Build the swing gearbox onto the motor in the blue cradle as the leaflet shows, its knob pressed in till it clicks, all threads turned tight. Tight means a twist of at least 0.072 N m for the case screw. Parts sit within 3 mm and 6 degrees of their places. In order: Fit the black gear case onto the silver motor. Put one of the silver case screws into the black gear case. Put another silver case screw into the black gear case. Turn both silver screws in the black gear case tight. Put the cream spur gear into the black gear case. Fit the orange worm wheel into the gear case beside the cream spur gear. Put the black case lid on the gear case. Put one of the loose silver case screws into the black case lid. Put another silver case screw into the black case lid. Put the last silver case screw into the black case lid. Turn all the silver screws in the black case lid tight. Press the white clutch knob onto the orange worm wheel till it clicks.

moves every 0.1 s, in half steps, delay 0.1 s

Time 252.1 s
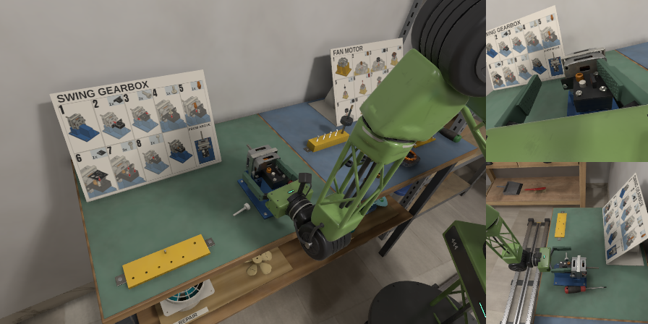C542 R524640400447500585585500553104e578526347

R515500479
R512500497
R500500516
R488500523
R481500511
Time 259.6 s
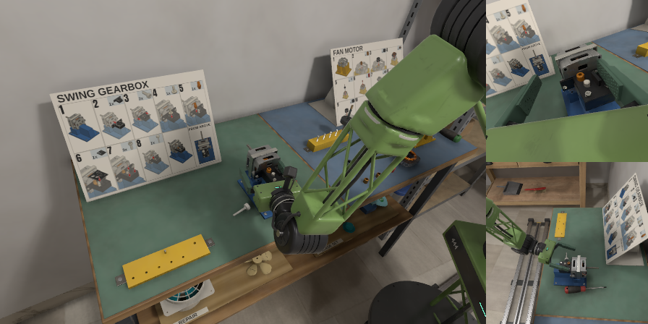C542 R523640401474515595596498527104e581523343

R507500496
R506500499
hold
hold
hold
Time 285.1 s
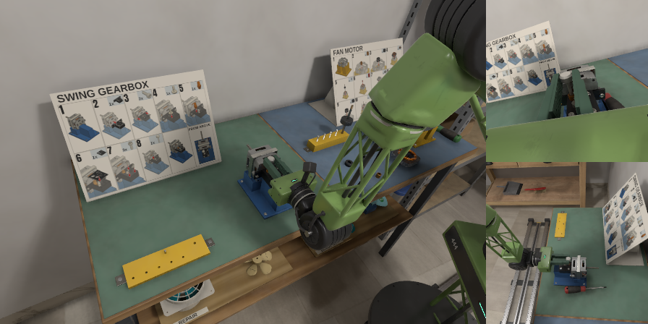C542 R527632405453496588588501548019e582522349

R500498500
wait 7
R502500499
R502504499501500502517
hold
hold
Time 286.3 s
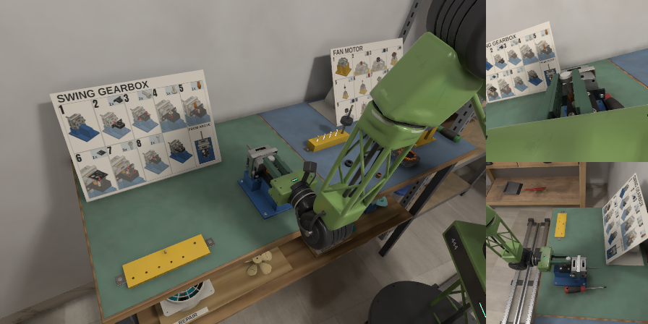C542 R527632405453496588588501548019e582522349

R500500500
R502500496
R514490473499500498500
R527480451495502496540
R531480454480504486540
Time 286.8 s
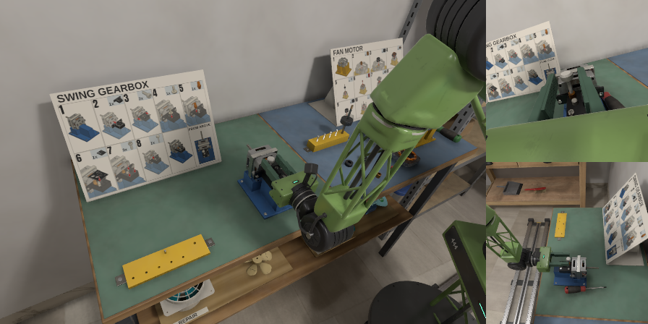C542 R528632402452496588588501548036e583521347

R525486468463506478540
R526486473456506473531
R523486468454502474500
R523482468455496480500
R516484476467492487500
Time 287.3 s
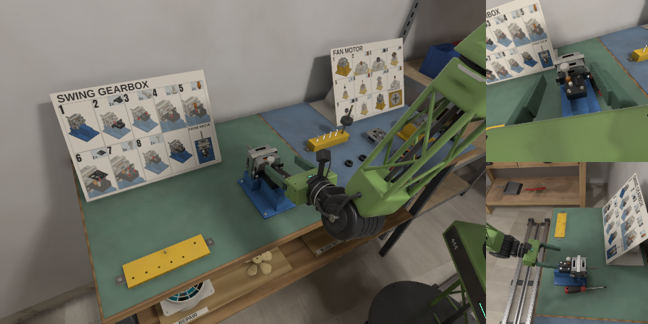C542 R535627392459532585590498544080e608501342

R505492490484496496500
R499500498495500499500
hold
hold
hold
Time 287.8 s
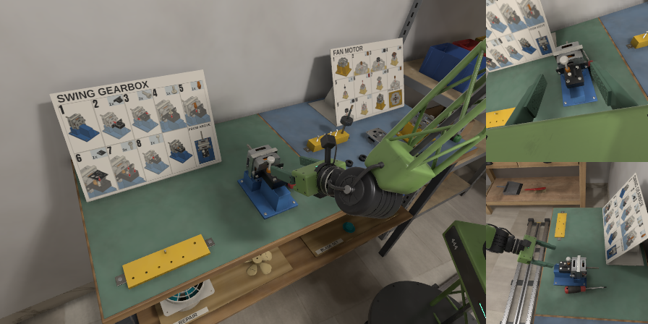C542 R538625389458547578588500547080e620494344

hold
hold
hold
hold
hold
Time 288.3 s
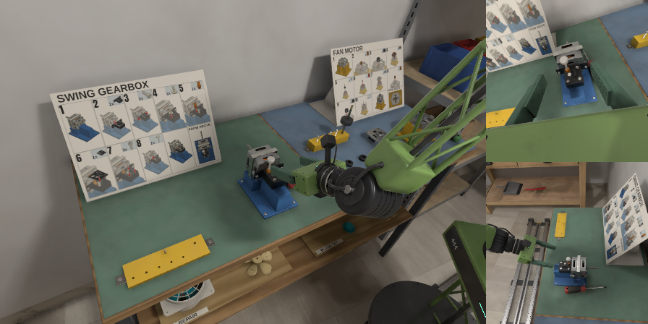C542 R537625389458547578588500547080e620494344

hold
hold
hold
hold
hold
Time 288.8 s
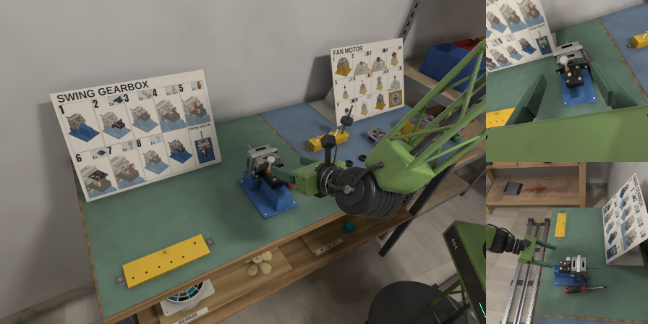C542 R537625389458547578588500547080e620494344

done
